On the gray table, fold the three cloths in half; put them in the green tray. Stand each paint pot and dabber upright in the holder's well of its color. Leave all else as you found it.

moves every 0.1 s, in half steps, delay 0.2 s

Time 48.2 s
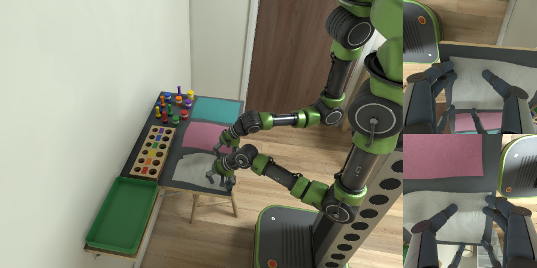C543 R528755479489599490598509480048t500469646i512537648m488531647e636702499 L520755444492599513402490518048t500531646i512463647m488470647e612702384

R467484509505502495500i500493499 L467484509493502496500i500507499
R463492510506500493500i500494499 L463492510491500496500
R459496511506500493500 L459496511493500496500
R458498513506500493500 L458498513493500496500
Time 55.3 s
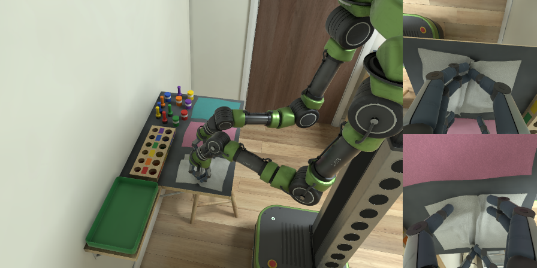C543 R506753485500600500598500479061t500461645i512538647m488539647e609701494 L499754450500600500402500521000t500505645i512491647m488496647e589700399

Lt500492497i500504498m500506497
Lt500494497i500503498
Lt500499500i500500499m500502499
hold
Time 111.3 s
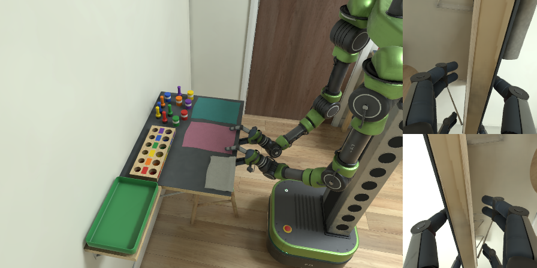C543 R541767531402500519500600500046t500467646i512530647m488530647e659733547 L533767496402500519500400500046t500533646i512470646m488471646e637734437

R530502495t500506498 L530500493t500493498
R530502496t500507498 L532502495
R530502496 L532502495
R528502496 L530502495
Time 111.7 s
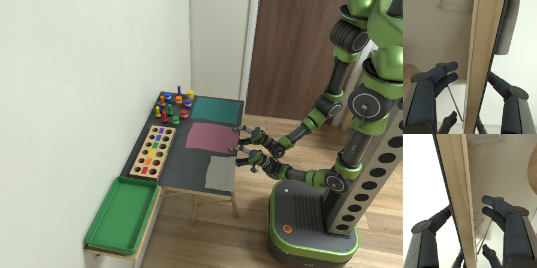C543 R545767531402500519500600500046t500467646i512530647m488530647e662733549 L538767495402500519500400500045t500532646i512470646m488471646e639733434

R526502496t500508498 L528502494t500493498
R523502497 L524502495t500492498
R519500498 L519500496
R513494499t500508498 L513494497
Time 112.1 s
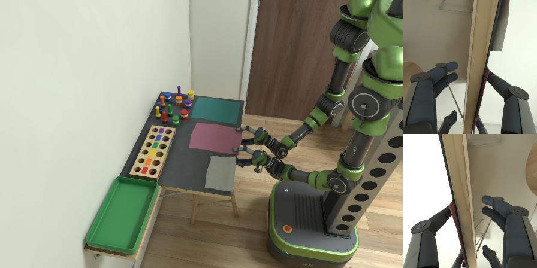C543 R549767530402500519500600500045t500468646i512530647m488530647e665733551 L542767494402500519500400500045t500532646i512470646m488471646e641733431

R509488498t500508498 L509486498
R511486498 L511484498
R515488497 L515486497
R524492495 L524492495t500497500
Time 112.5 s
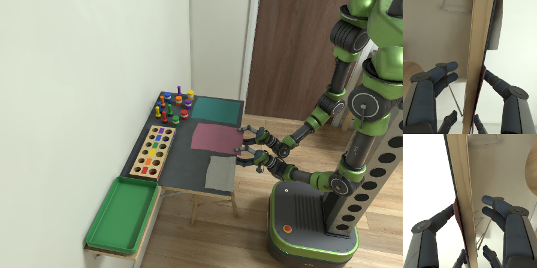C543 R550766530402500519500600500040t500472645i512530647m488530647e667733552 L543766494402501519499400500040t500528644i512470646m488471646e643733429

R530494495t500501500 L528496494t500499500
R530496495t500499501 L528496494t500504501
R523498497t500495501 L522498495t500505501
R513498497t500495501 L515498497t500505501
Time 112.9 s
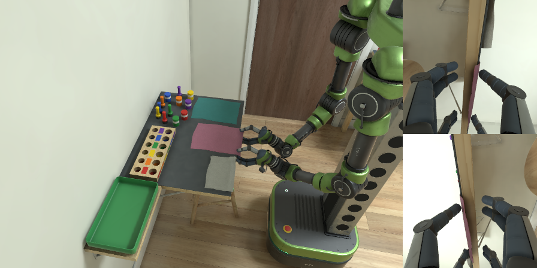C543 R554765529402500519500600500038t500475644i512530647m488530647e669732554 L547765493402500519500400500038t500526644i512470646m488471646e644733426

Lt500503501
Rt500497501
hold
Rt500499500
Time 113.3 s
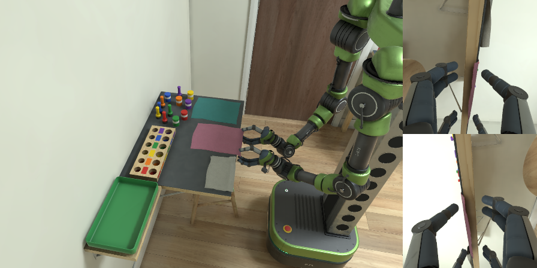C543 R556765529402500519500600500044t500469646i512530647m488530647e670732555 L549765493402500519500400500043t500531646i512470646m488471646e645732425

hold
Rt500505500i500495500m500495500 Lt500495500i500505500m500505500
R500496500 L500498500
Rt500505500i500495500m500495500 L500496500t500494500
R500494500500500498500t500505500i500495500m500495500 L500494500t500494500i500505500m500505500
R500494500t500505500i500495500m500495500 L500492500500500498500t500494500i500505500m500505500
R498494500499500496500t500505500i500495500m500495500 L498492500t500494500
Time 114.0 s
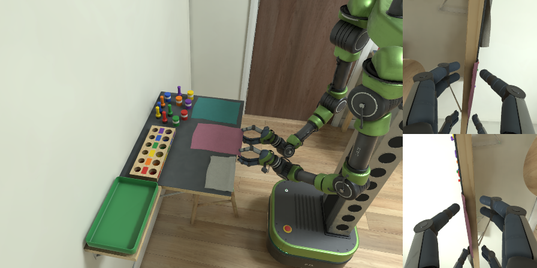C543 R556764529402500519500600500035t500473646i512526647m488525647e670732555 L549765493402500519500400500034t500526646i512474646m488475646e645732425

R498492500t500505500i500495500m500495500 L498494500499500496500t500494500i500505500m500505500
R498492500499500496500t500505500i500495500m500495500 L498494500499500496500t500494500i500505500m500505500
R500494500499500496500t500505500i500495500m500495500 L500494500499500494500t500494500
R500494500499500494500t500505500i500495500m500495500 L500494500499500494500t500494500i500505500m500505500
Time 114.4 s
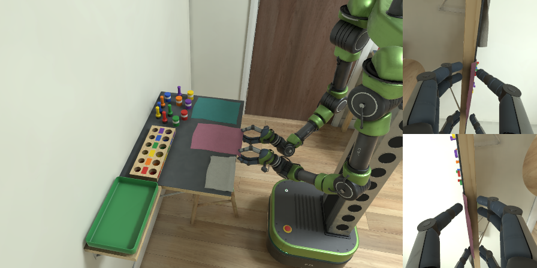C543 R555763529402502519502600500023t500480646i512520647m488519647e671732556 L548764493402502519498400500021t500518646i512480646m488480646e646732424

R500492500499500494500t500505500i500495500m500495500 L500492500499500494500t500494500i500505500m500505500
R500492500499500494500t500505500i500495500m500495500 L500492500497500493500t500494500i500505500
R500492500497500493500t500505500i500494500m500495500 L500492500497500493500t500494500i500505500m500505500
R500494500498500491500t500505500i500494500m500495500 L502492500498500491500t500494500i500505500m500505500
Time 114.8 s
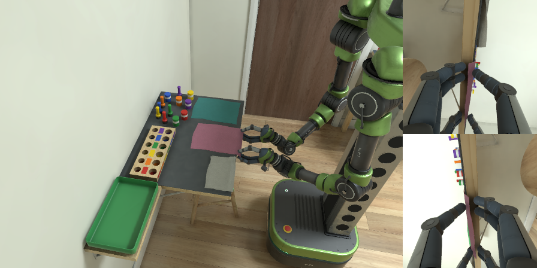C543 R555763529402506519505600499011t500485646i512514647m488514647e673731557 L548763493402506519494400501009t500511646i512486647m488486646e647732422

R500492500498500489500t500505500i500494500m500495500 L502494500498500491500t500494500i500505500m500505500
R502494500498500489500t500505500i500494500m500494500 L502494500498500489500t500494500i500505500m500505500
R502492498498500491500t500505500i500494500m500494500 L502494500498500491500i500505500m500505500
Rt500505500i500494500m500494500 Lt500496499i500506500m500505500
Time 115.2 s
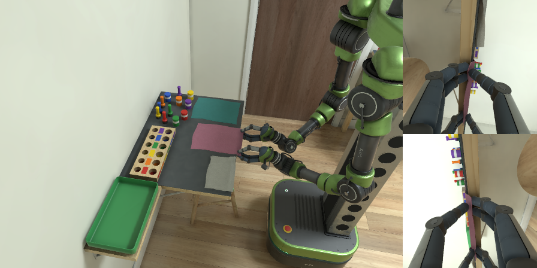C543 R555762529402511519511599498000t500491646i512508647m488508647e675731558 L548762493402511519490401502000t500506646i512490647m488491647e648731420

Rt500506499i500494499m500494499 Lt500497498i500507499m500506499
Rt500509496i500492497m500493497 Li500508499m500507499
Rt500521489i500483491m500484492 Lt500495498i500504498m500503499
Rt500530481i500475486m500476487 Lt500484492i500511494m500511495
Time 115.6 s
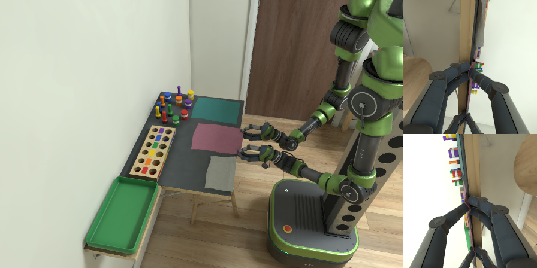C543 R555761528403514519514599497000t500492647i512506648m488505648e675731559 L548761493403514519487401503000t500505647i512492648m488493648e648731419

Rt500531479i500473484m500475485 Lt500473484i500519489m500519489
Rm500476486 Lt500467477i500525485m500525485
Ri500474485 Lt500468478i500524486m500524486
Lt500470480
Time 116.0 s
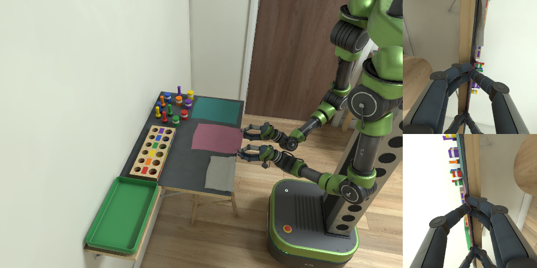C543 R555761528403514519514599497000t500495646i512504647m488503647e675731559 L548761493403514519486401503000t500504646i512495647m488495647e648731419

hold
R505496503500500498500 L505496497500500498500
R510490500499500496500 L509490496499500496500
R519480498498500491500 L518480494500500492500
R528470496498500489500 L527470492498500489500
R536460494497500485500 L533458491497500485500
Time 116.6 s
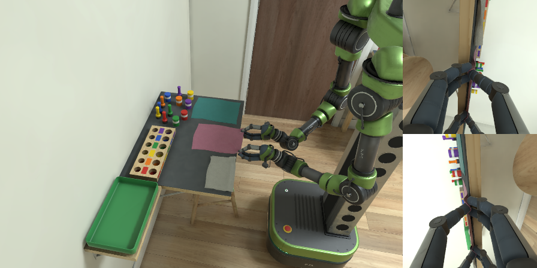C543 R556760528403516519516599497000t500495646i512504647m488503647e677730560 L549760493403516519484401503000t500503645i512495647m488496646e649730418

R543450493496500483500 L539448490496500481500
R541444493495502478500 L537442490495500476500
R536442494496502474500 L535442492496498474500
R530444495496502472500 L528444492494498472500
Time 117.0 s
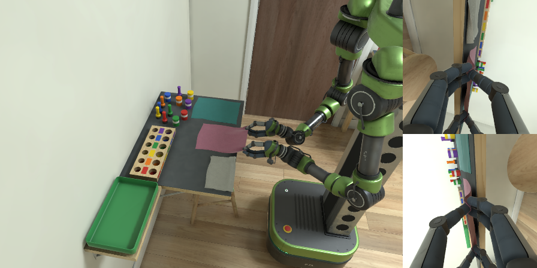C543 R562753527405525518525597495000t500495646i512504647m488503647e682727568 L555753492405526519475403505000t500502645i512495646m488496646e651728409

R527444498494500472500 L525446491494500472500
R523444497494500472500 L522444493494500472500
R523444497494500472500 L522444493494500472500
R521446499495500470500 L520446494494500472500
